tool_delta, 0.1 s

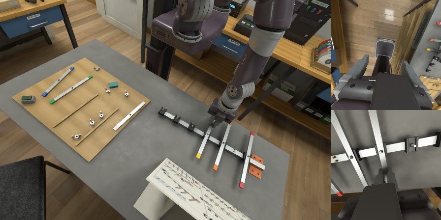R 297 551 337, 1 100 0, -88 1 48, 13. L 506 271 655, 0 100 0, -55 0 -83, 94. Base. Camera 593, 13 81 57, 99 -16 0

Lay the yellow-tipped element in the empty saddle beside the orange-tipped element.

R499500500500500500515 L500500500 B500500500
